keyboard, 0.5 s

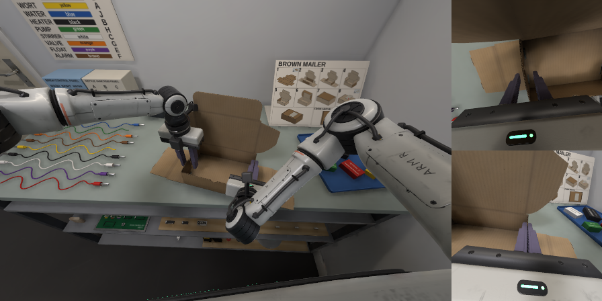R 105 457 342, 26 34 90, 96 0 -28, 2. L -136 468 355, 0 100 0, 96 0 -27, 36. Base. Head -6 48. Camera 515, 0 74 67, 100 0 0

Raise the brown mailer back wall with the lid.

R> x2 L> d7 f5 w18
